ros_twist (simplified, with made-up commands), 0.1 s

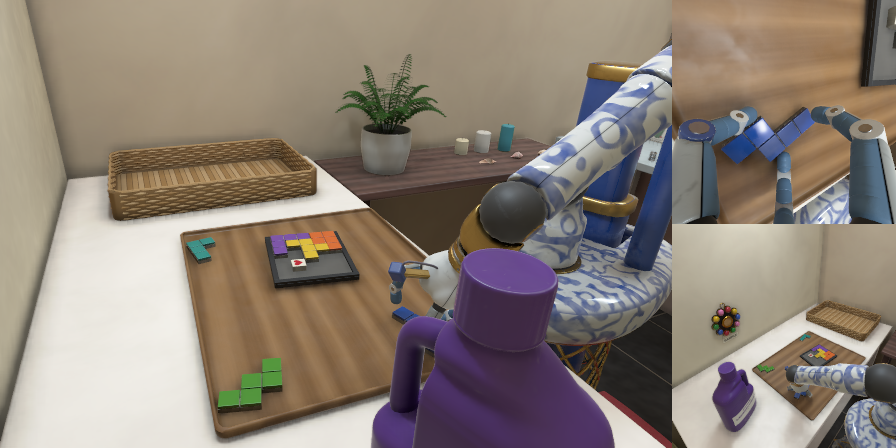R 464 -6 32, 1 -47 -88, -86 -46 23, 70, tips 0 -43 146, 37 21 146, -37 21 146. Camera 961 347 471, -61 -67 -42, -75 67 2

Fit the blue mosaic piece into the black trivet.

twist: {linear: {x: 0.000, y: 0.000, z: 0.000}, angular: {x: 0.00, y: 0.00, z: 0.00}}
gripper: {position: 0.064}
thumb: {thumb_x: 0.000, thumb_y: 0.057, thumb_z: -0.001}
index: {index_x: 0.000, index_y: 0.000, index_z: 0.000}
middle: {middle_x: 0.031, middle_y: -0.015, middle_z: 0.000}
